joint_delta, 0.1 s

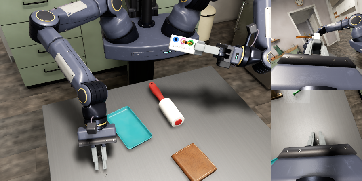R joints 39 70 57 73 79 -46 41, 704 -292 17, 57 -1 -82, -2 -100 0, 13. L joints 11 51 9 78 63 97 26, 502 43 278, -29 -94 16, -86 18 -48, 26. Torso joints 539. Camera 1110 -258 710, -71 13 -69, 17 99 1

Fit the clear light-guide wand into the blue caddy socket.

R500500500500500500500487 L500500500500501500500474
